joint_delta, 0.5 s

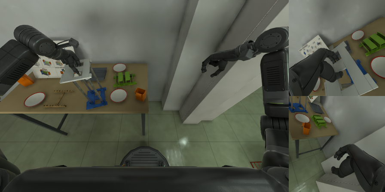R joints 47 51 -10 101 73 -96 -11, 481 -337 294, 0 0 -100, 82 58 0, 30, tips 15 24 124, 23 69 125, 7 69 125, -10 40 66, -21 39 60. L joints 72 64 -55 102 57 -83 47, 526 377 283, 0 0 -100, -96 -27 0, 34, tips 16 -21 124, 23 -71 125, 5 -70 125, -10 -43 56, -22 -41 51. Torso joints 307. Base. Head 0 52. Camera 82 0 629, 59 0 -81, 0 -100 0

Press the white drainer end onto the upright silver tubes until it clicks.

R500500500500500500500501t500500500i499500500m500501500r500500500l500500500 L477505495503488524508485t502471491i499515496m500514495r500500500l500500500 E500499
